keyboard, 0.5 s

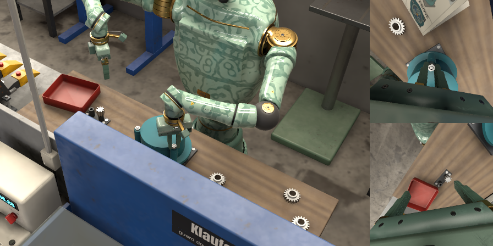R -281 1186 1479, 0 100 0, 32 0 -95, 110. L -3 1248 1136, 1 100 -1, -98 1 -20, 16. Base. Camera 1404, 2 71 71, 100 -3 0

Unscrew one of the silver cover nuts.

L> d1 q58 x16
